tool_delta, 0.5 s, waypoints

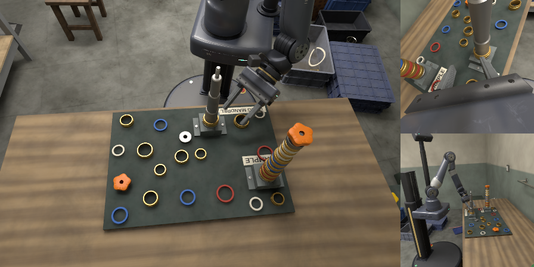R 123 580 378, -57 64 -52, -67 1 75, 60. Base. Camera 674, 4 88 47, 100 -4 0

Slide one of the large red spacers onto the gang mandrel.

R484384494530500475500 B500500500
